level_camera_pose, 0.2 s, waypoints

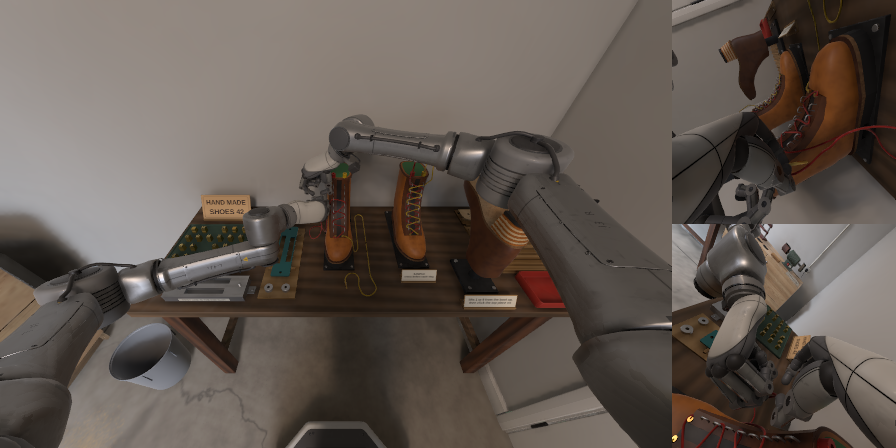R -58 409 592, -1 98 18, -100 -1 3, 6, tips 17 35 122, 19 67 124, 7 47 79, -11 44 71. L -57 436 583, 7 26 96, -100 -1 8, 0, tips 19 -45 123, 19 -57 125, 7 -48 73, -11 -45 65. Base. Head 0 42. Camera 617, 0 67 74, 100 0 0
R486602398499598518400499503006t500500500i500500500m500500500r500500500 L486609396507526596400499508000t500500500i500500500m500500500r500500500 B500500500 E500500

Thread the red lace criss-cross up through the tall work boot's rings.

R489598397497597524400495509005 L486608395497524597400505496000t501494498i501506497r500500499
